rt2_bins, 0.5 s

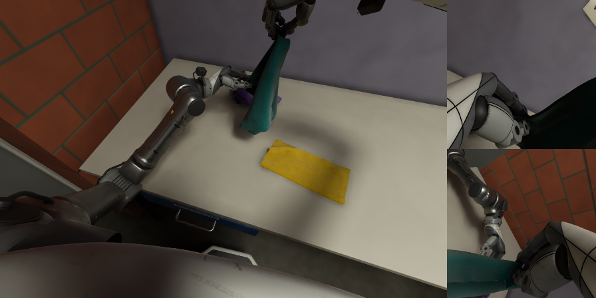R 614 -22 1235, 50 -1 -87, 4 100 1, 0, tips 19 49 131, 24 65 136, 6 62 135, -12 56 132. L 670 38 1042, 8 -96 -27, -100 -7 -4, 0, tips 18 -47 132, 24 -59 135, 7 -59 134, -11 -55 131. Base. Head 12 55. Camera 126 15 1437, 56 12 -82, 21 -98 0

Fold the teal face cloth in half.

0 127 138 124 129 132 126 255 128 128 128 128 128 128 128 128 128 128 128 128 123 172 138 174 121 123 255 128 128 128 128 128 128 128 128 128 128 128 128 128 128 128 128 128
